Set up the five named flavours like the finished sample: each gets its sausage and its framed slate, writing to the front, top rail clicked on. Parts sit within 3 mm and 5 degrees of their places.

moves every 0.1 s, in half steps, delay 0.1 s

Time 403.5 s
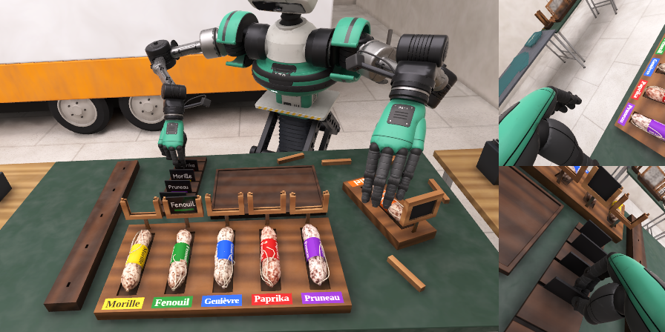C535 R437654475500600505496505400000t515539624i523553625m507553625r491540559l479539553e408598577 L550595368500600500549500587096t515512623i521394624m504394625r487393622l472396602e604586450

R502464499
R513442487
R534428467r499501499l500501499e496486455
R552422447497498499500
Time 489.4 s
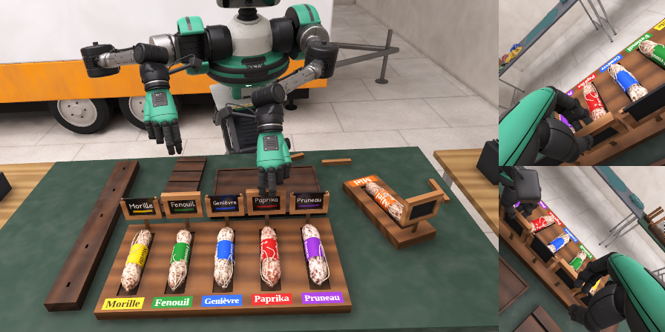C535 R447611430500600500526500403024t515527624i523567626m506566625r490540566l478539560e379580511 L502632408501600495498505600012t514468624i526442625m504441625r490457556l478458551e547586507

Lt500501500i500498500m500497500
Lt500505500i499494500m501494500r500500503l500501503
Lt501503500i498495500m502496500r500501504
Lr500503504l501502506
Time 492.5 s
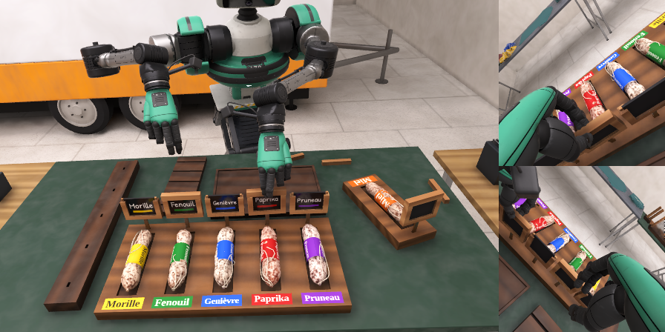C535 R447611430500600500526500403024t515527624i523567626m506566625r490540566l478539560e379580511 L502632409501600499500501600007t516465624i527443625m510442625r490460561l479461555e545586507

Li491516493m494520489l500499498
Lr500499497l500499498
Lt508460477i492518492
hold
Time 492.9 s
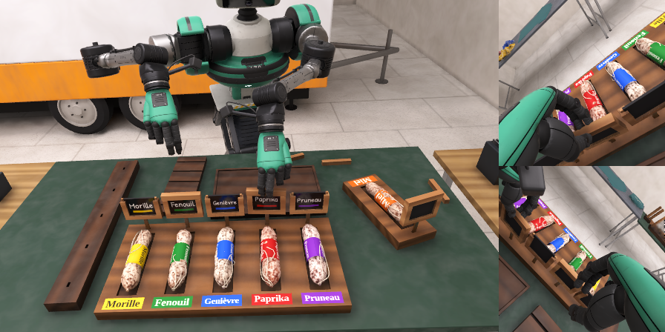C535 R447611430500600500526500403024t515527624i523567626m506566625r490540566l478539560e379580511 L502631409500600500500500600007t514464624i524443625m509441625r490460558l479460552e545586507

Li496520491r499499499l500499499
hold
hold
Li498521490r500499499l500499499
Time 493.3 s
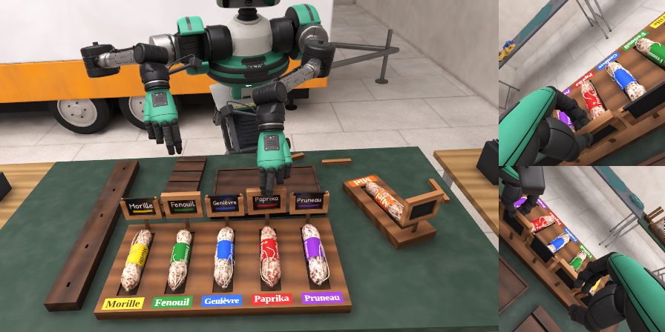C535 R447611430500600500526500403024t515527624i523567626m506566625r490540566l478539560e379580511 L502631409500600500500500600007t516464624i521442625m509442625r490459557l478459551e545586507

hold
hold
Li492517492r500499499
hold
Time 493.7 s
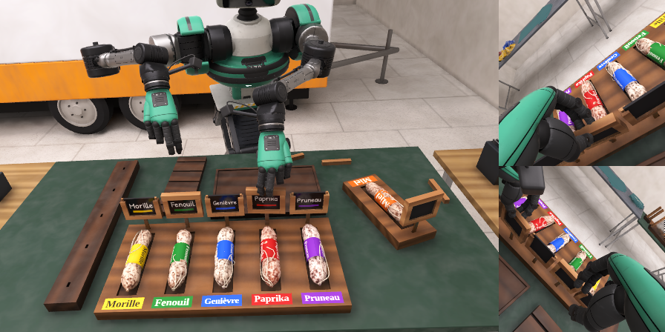C535 R447611430500600500526500403024t515527624i523567626m506566625r490540566l478539560e379580511 L502631409500600500500500600007t516465624i529444625m509442625r490458556l478458551e545586507

L500498500498502500500
L500500500494502500500
L502502500492500500500t508460477i493519491
L502504500492500501500t508462481i494517492
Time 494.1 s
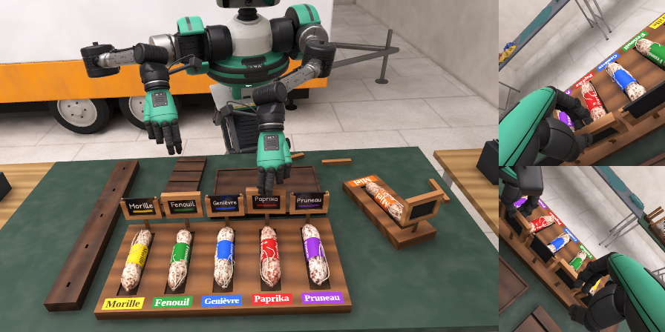C535 R447611430500600500526500403024t515527624i523567626m506566625r490540566l478539560e379580511 L502631408501600498501502600007t515465624i526443625m509442625r490457555l478458551e547586507

Lt503482494i499508497m498509496
Lt499500500i503501500m500499500
L500498500498500500500t498501500i501500500m500499500
Lt499501500i501499500m500498500
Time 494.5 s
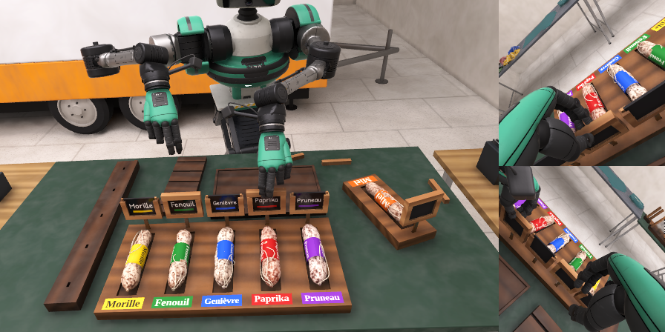C535 R447611430500600500526500403024t515527624i523567626m506566625r490540566l478539560e379580511 L502632408500600495501505600011t516467624i526441625m509441625r490457555l478458551e549587507

L500500500t499501499i501498499m500498499
Lt500503499i501496499m501496499
Lt500505500i499495500m499495500r500501504l500502504
Lt500503501i498496501m498497501l500501503
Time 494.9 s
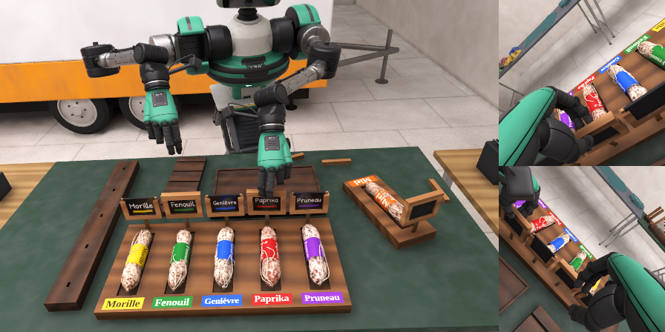C535 R447611430500600500526500403024t515527624i523567626m506566625r490540566l478539560e379580511 L502632408500600494501506600016t515469624i527438625m510437624r490457556l478458551e549587507

Li497498501r500502506l501502506
Lm498500500r500501503l501500503
Lm499500500r500500502l500500503
Lr500500502l500500502
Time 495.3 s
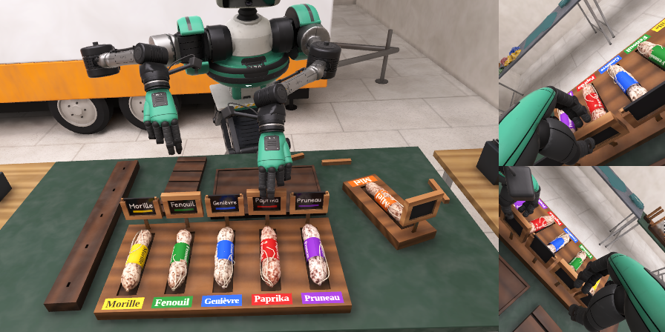C535 R447611430500600500526500403024t515527624i523567626m506566625r490540566l478539560e379580511 L502632408500600494501506600021t515472625i524435626m507435625r490459562l478460557e549587507

hold
L500494500i500499500r500500502
L500476500r500500502l501500501
L510458503500498500500t500503500i500497500m500497500r500500502
L535452512500488500500t500506500i500494500m500494500
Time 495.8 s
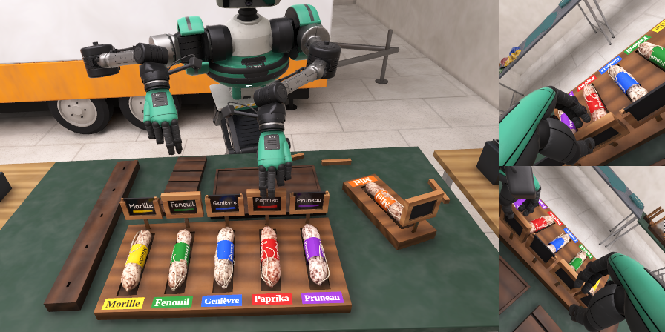C535 R447611430500600500526500403024t515527624i523567626m506566625r490540566l478539560e379580511 L502629408500600494501506600022t515472625i524434626m507435625r490459565l479460559e549585507

L569458520502476500500l500501501e562474506
L597466526502466500500e577474511
L610474529502460500500
L612484531502458500500
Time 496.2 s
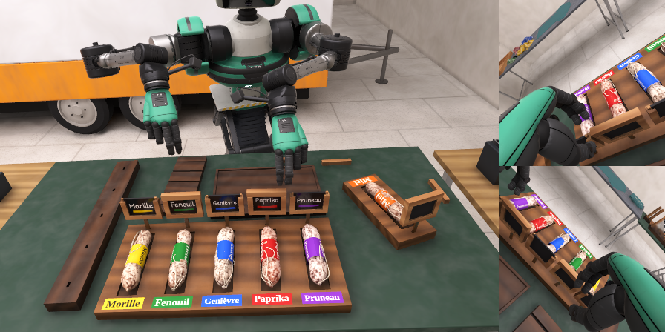C535 R447611430500600500526500403024t515527624i523567626m506566625r490540566l478539560e379580511 L516621412501600495483505598033t515477625i524429626m507429625r490460566l479461560e564581509

L612492531502458500500
L612506531504458500500
L614516531504458500500e559502524
L612528531502458500500e555504523
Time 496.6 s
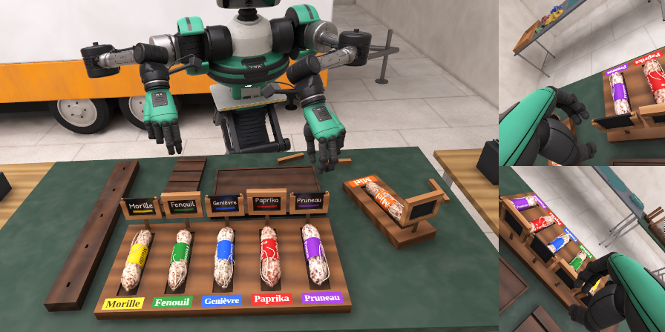C535 R447611430500600500526500403024t515527624i523567626m506566625r490540566l478539560e379580511 L539621418502600496456504590033t515477625i524429626m507429625r490460566l479461560e577581514

L610534529502458500500e550510527
L610540529502458502500e545516525
L610540529502458502500e542516527
L608542531502458500500e538516526
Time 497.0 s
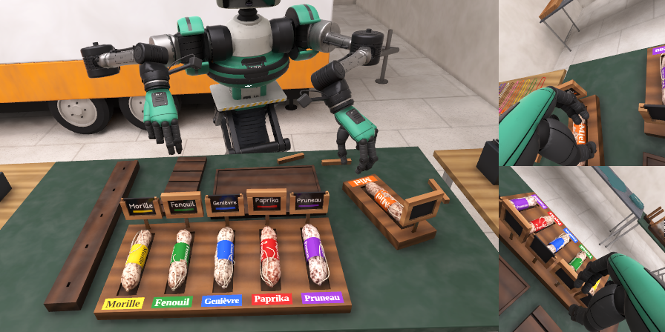C535 R447611430500600500526500403024t515527624i523567626m506566625r490540566l478539560e379580511 L561628424502600498432503573033t515477625i524429626m507429625r490460566l479461560e587584519

L608540531502458500500e533516522
L608540529502458500500e530516526
L608540529502458500500e525516522
L608538529502460500500e523516521
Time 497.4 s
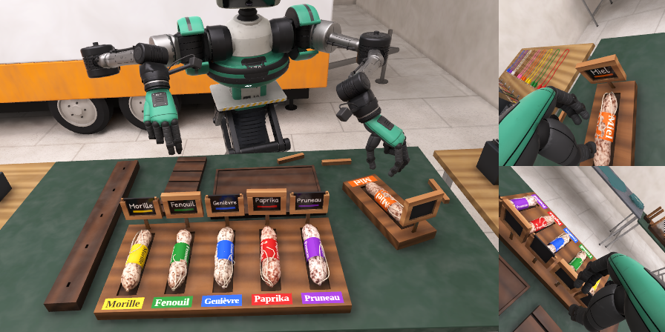C535 R447611430500600500526500403024t515527624i523567626m506566625r490540566l478539560e379580511 L583636430502600499414502550033t515477625i524429626m507429625r490460566l479461560e593587524

L608540531500460502500e521516519
L608540531500458502500e515516513
L608538531500458502500e511514511
L608540531502458500500
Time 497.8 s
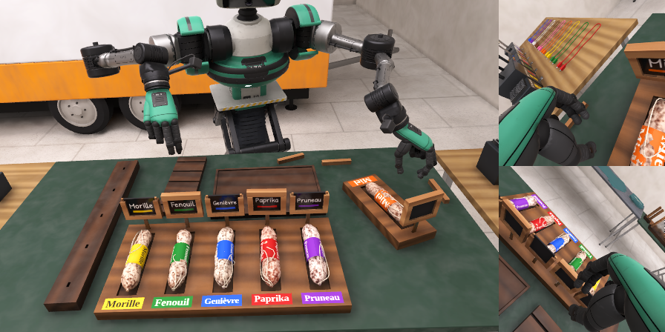C535 R447611430500600500526500403024t515527624i523567626m506566625r490540566l478539560e379580511 L605644437500600500403501524033t515477625i524429626m507429625r490460566l479461560e596590527

L605536527500462500500
L587532523500468500500
L567524518500474500500
L535512510
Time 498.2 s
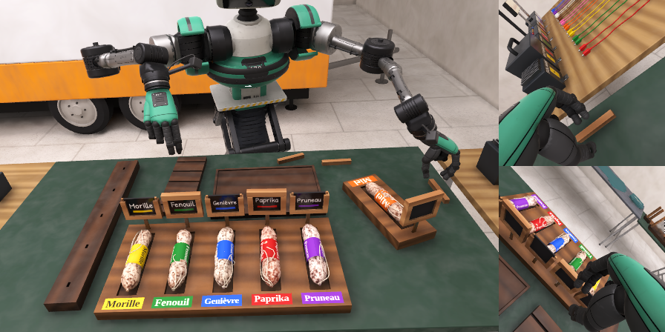C535 R447611430500600500526500403024t515527624i523567626m506566625r490540566l478539560e379580511 L624651442500600500400500499033t515477625i524429626m507429625r490460566l479461560e596593527

hold
hold
hold
hold
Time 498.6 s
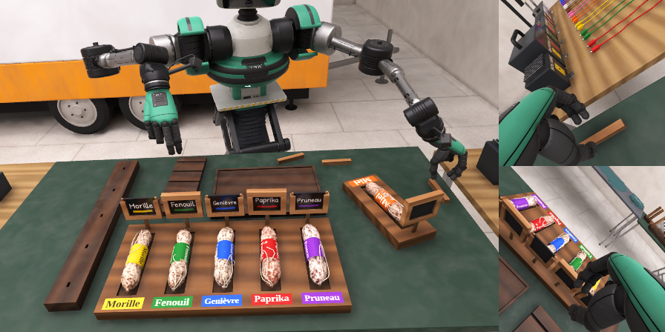C535 R447611430500600500526500403024t515527624i523567626m506566625r490540566l478539560e379580511 L627652443500600500400500495033t515477625i524429626m507429625r490460566l479461560e595593526

hold
L498500498
hold
hold
hold
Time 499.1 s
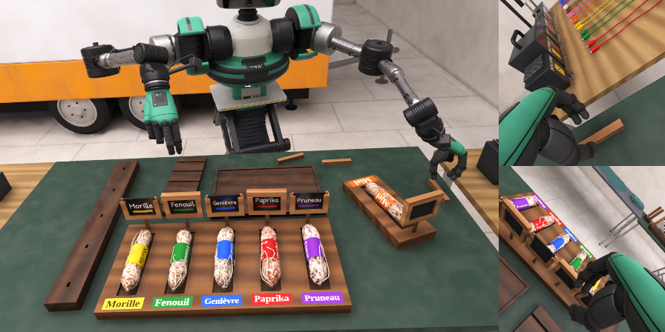C535 R447611430500600500526500403024t515527624i523567626m506566625r490540566l478539560e379580511 L627652442500600500400500495033t515477625i524429626m507429625r490460566l479461560e595593526

L500518502t500495500i500505500m500504500
L500534502t500494499i499503499m500502499
L500544500t501487497i499506498m499505498r500500498l500499498
L500540500498502500500t500499500i500501500m500501500r500500501l501500500
L500536500t500494499i500504500m500503500r500500499l501500499
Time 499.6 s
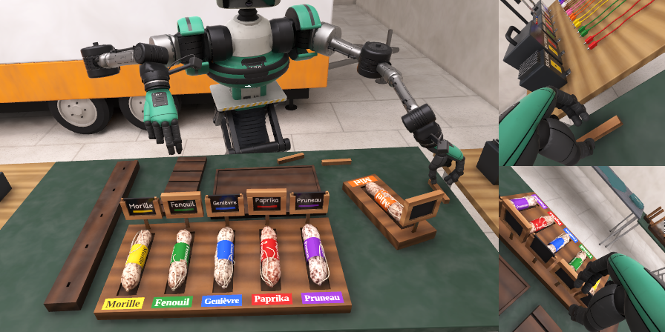C535 R447611430500600500526500403024t515527624i523567626m506566625r490540566l478539560e379580511 L627659442500600500400500495019t516468623i523434624m506433624r490460565l478461559e594597526

L500530502t501488497i499507499m500506499r500500497l500500497
L500518500t500504501i500499501m500500501r500500501l500500501
Lr500500502l500500502
Lt499511502i501496501l500500502
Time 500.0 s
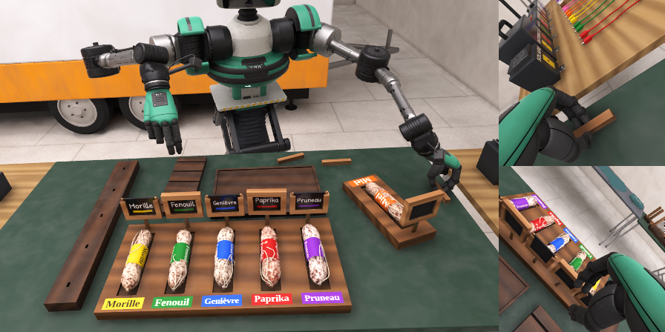C535 R447611430500600500526500403024t515527624i523567626m506566625r490540566l478539560e379580511 L627664443500600499400500496016t516467623i523436625m506435625r490460565l479461558e593599526

Lt500499501i500503500m500503500
Lt500494500i500507500m500505500
Lt500493500m500505500
Lt500494500i500507500m500505500
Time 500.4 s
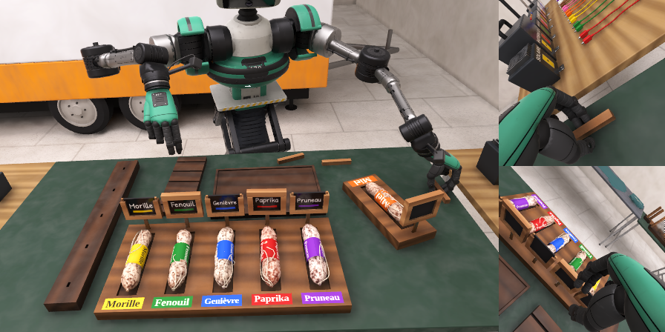C535 R447611430500600500526500403024t515527624i523567626m506566625r490540566l478539560e379580511 L627664442500600499400500496015t515468625i524438626m506438625r490460566l479461560e593599526

Lt500495500i500507500m500505500
Lt500498499i500503499m500501499
Lt501490497i499505498m500504498r500500499l500500499
Lt502480493i498508496m499507496r500500497l501500497
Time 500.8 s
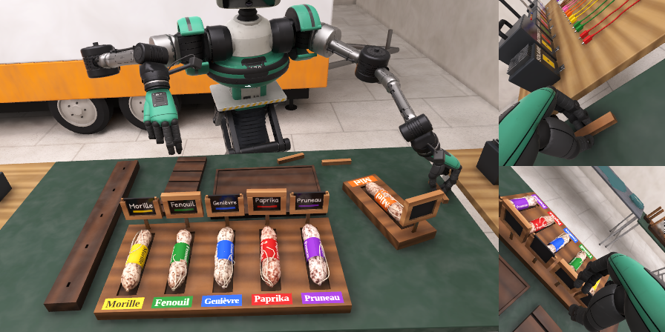C535 R447611430500600500526500403024t515527624i523567626m506566625r490540566l478539560e379580511 L627664442500600499400500496011t515467625i524442626m506440625r490460566l478461559e593599526

Lt503475490i497512495m499510495
Lr500500497l501499497
Li498513495m500511495r500500497
Lr500500497l500500498
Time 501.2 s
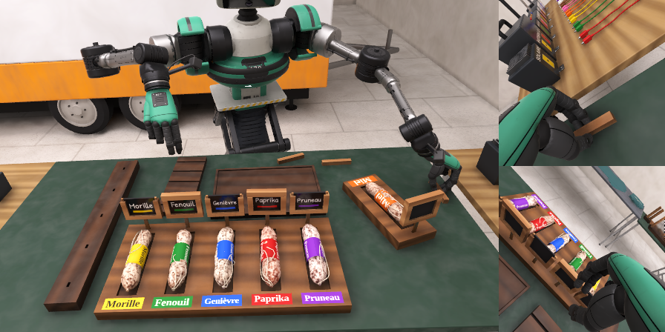C535 R447611430500600500526500403024t515527624i523567626m506566625r490540566l478539560e379580511 L627664442500600499400500496008t515465624i523442626m506441625r490460562l479460556e593599526

Lr500500497l500500498
hold
L496486500500502500500t503477491r500499497l500499498
L488464497500506500500e512478505
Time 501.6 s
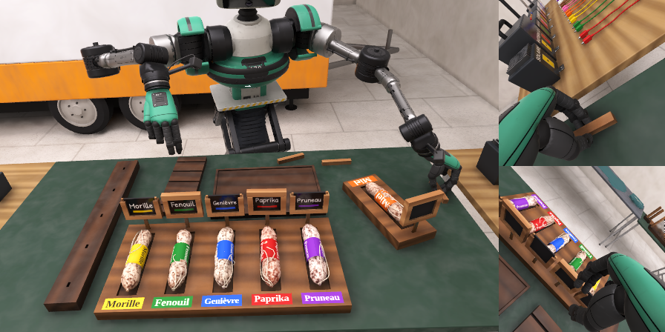C535 R447611430500600500526500403024t515527624i523567626m506566625r490540566l478539560e379580511 L627664442500600500400500496008t515465624i525442626m507441625r490460559l479460554e593599526

L471446490500514500500
L445442481500526500500r499499499l500499498
L423446475502536500500
L418446473502542500500
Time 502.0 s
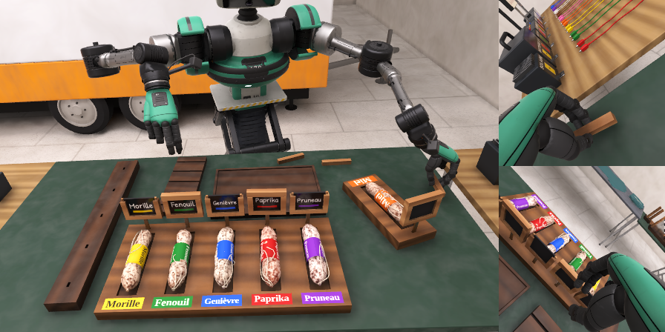C535 R447611430500600500526500403024t515527624i523567626m506566625r490540566l478539560e379580511 L619654440500600499400500509008t515465624i525442626m507441625r490458557l478459551e596593527

L418448471500542500500m498511495r500499499
L418448471500542500500e500476496
L416448471500540500500e495474492
L418446473500540500500e493476490
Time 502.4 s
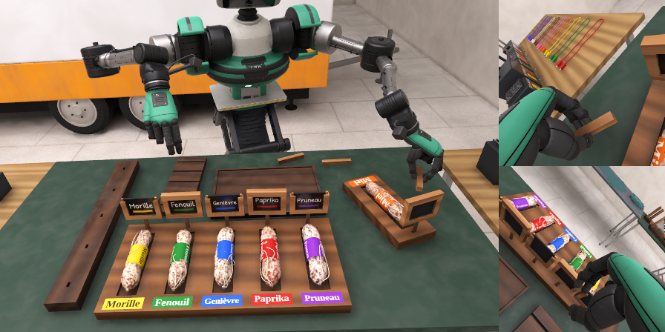C535 R447611430500600500526500403024t515527624i523567626m506566625r490540566l478539560e379580511 L602644434500600500407500537008t515465624i525442626m506441625r490458556l478458551e596589527

L418448471500540500500e489480489
L418448473500542500500e485480485
L418448473500542500500e483480485
L418448473500540500500e479480483
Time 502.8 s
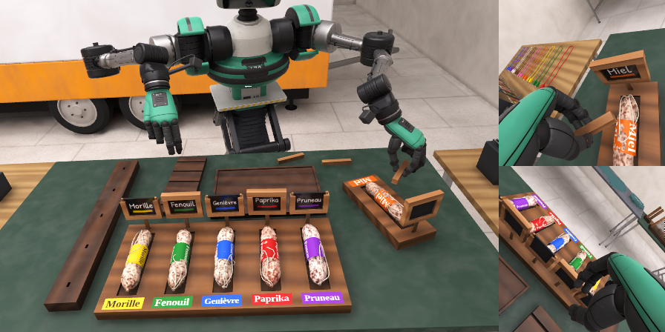C535 R447611430500600500526500403024t515527624i523567626m506566625r490540566l478539560e379580511 L586633428501600500421501562008t515465624i524442626m506441625r490457556l478458551e594585524

L418450471500540500500e475482480
L418454471500540500500e473484480
L418458471500542500500e471486480
L418468473500540500500e467490478
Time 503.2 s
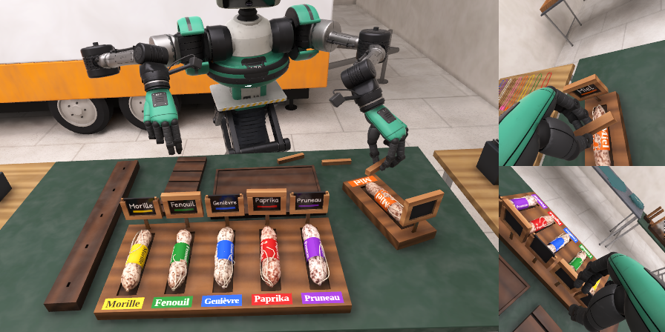C535 R447611430500600500526500403024t515527624i523567626m506566625r490540566l478539560e379580511 L569624422501600500442501581008t515465624i524442626m506441625r490457556l478458551e588581520

L418476473498540502500e467492478
L418486473498540500500
L418496471500542500500
L418506471500540500500
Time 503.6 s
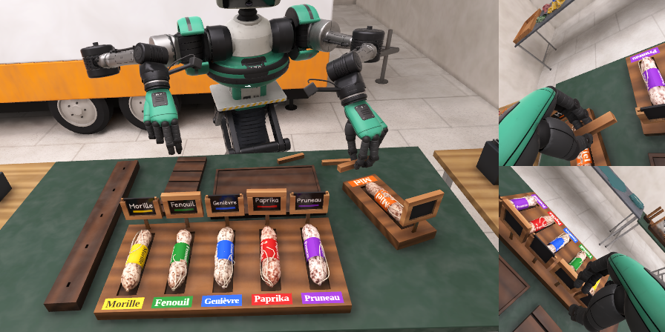C535 R447611430500600500526500403024t515527624i523567626m506566625r490540566l478539560e379580511 L553619416501600500467501594008t515465624i524442626m506441625r490457556l478458551e580581515

L418516471500540500500
L418524471498540500500
L424530473498538502500
L435530478498532502500
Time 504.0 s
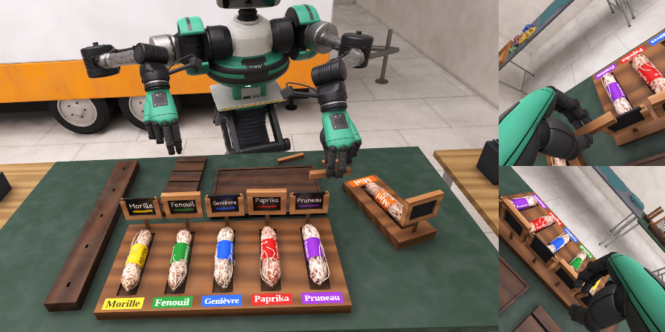C535 R447611430500600500526500403024t515527624i523567626m506566625r490540566l478539560e379580511 L536623410501600500494501600008t515465624i524442626m506441625r490457556l478458551e570584511

L457522487498520500500
L480510495498510500500
hold
L502500500
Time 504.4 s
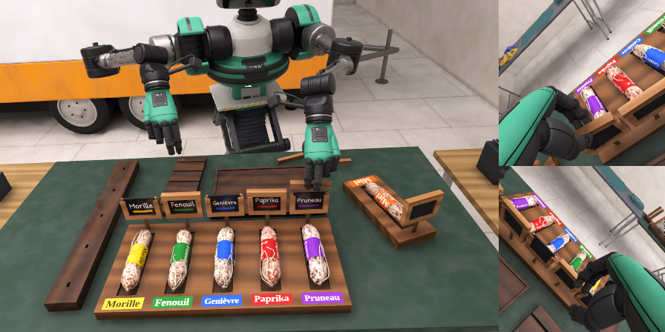C535 R447611430500600500526500403024t515527624i523567626m506566625r490540566l478539560e379580511 L528627408501600499507501600008t515465624i524442626m506441625r490457556l478458551e566586510

hold
Lt504477491i497514494r500499500
L500500500500498500500
L500502500502494500500
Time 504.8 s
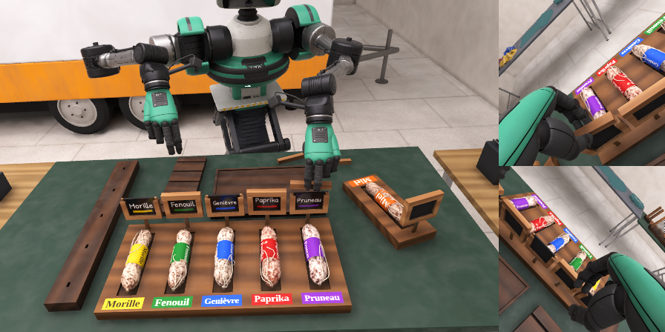C535 R447611430500600500526500403024t515527624i523567626m506566625r490540566l478539560e379580511 L528627408501600498507501600008t515465624i525442625m506441625r490457556l478458551e566586509

L500504500504492500500
L498504500504490502500
L498504498502488502500
L500506498502488502500
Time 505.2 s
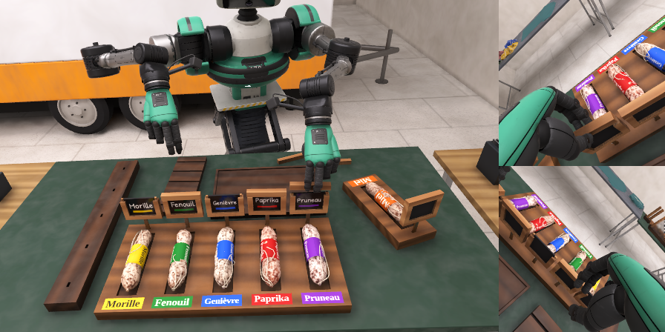C535 R447611430500600500526500403024t515527624i523567626m506566625r490540566l478539560e379580511 L528628407500600501500499600008t515465624i525442625m506441625r490457556l478458551e563586509

L500506498504488502500
hold
hold
hold
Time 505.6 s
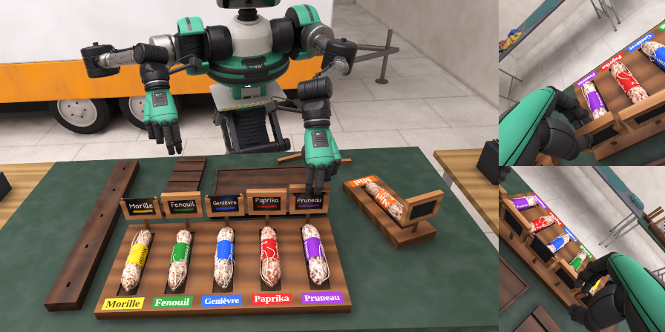C535 R447611430500600500526500403024t515527624i523567626m506566625r490540566l478539560e379580511 L528629407498600503495497600008t515465624i525442625m506441625r490457556l478458551e561586508

L500506500500500498500
L500512500502500496500
L500516500e492496498
L500512500
L500506502
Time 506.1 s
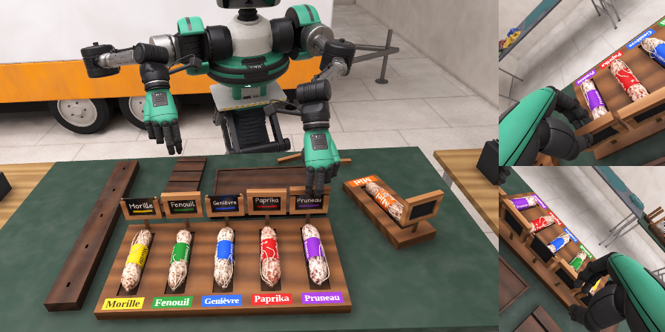C535 R447611430500600500526500403024t515527624i523567626m506566625r490540566l478539560e379580511 L528631407500600504495496600008t515465624i525442625m506441625r490457556l478458551e560585508

L500502502
hold
hold
hold
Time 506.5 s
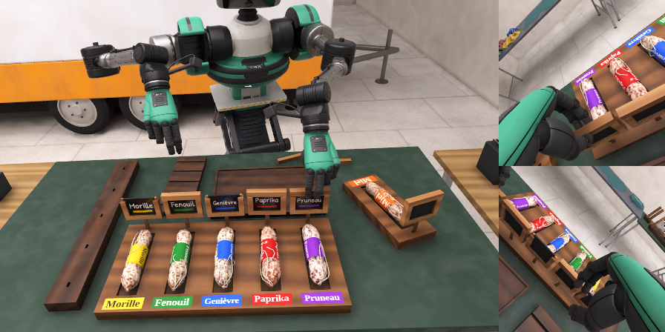C535 R447611430500600500526500403024t515527624i523567626m506566625r490540566l478539560e379580511 L528632407500600504495496600008t515465624i525442625m506441625r490457556l478458551e561586508

L500498502t506466484i495519492m499516493l500500501
L500498504498500500500t507459477i494524489m499520490
L502498504496500500500t507458476m500520489
L502500504496500500500
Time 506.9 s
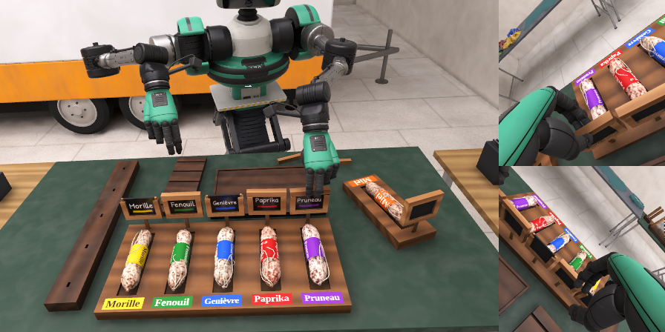C535 R447611430500600500526500403024t515527624i523567626m506566625r490540566l478539560e379580511 L528632408500600502495498600007t515465624i524443626m506442625r490457556l478458551e562586509

L502500506496500500500i495524488
L500502506496500500500
L500506504
L500514502
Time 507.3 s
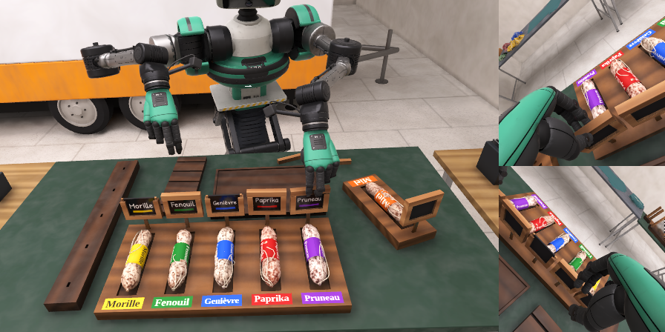C535 R447611430500600500526500403024t515527624i523567626m506566625r490540566l478539560e379580511 L528632408500600499495501600007t515464624i522442626m503442625r490457556l478458551e565586509

L500520500
L502524500
L502526500
L502524500
